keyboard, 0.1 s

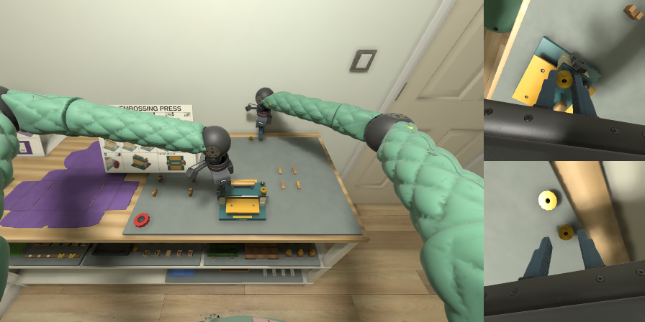R 106 609 814, -1 100 0, 27 0 96, 39. L -72 529 393, 0 100 0, -35 0 94, 22. Base. Camera 664, 0 71 71, 100 0 0

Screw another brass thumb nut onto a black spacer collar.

L> f1 s1 q11 z15
